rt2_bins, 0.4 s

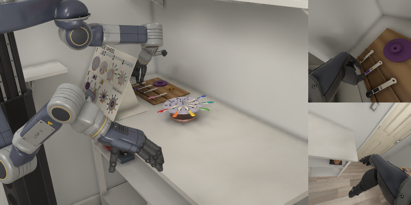R 568 -68 1010, 1 13 -99, 77 63 9, 96, tips 15 -12 123, 21 106 124, 4 106 125, -13 107 122, -28 104 102. L -66 706 857, -7 -17 -98, 92 -39 0, 7, tips 15 -31 125, 15 -62 125, 6 -44 74, -10 -40 66, -22 -39 59. Base. Camera 1067 -600 1496, -57 71 -41, 80 60 -7

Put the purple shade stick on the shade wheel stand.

0 128 128 128 128 128 128 0 128 128 128 128 128 128 128 128 128 128 128 128 128 128 128 127 129 120 128 129 127 238 128 128 128 128 128 128 128 128 128 128 128 128 128 128 128 128 128 128
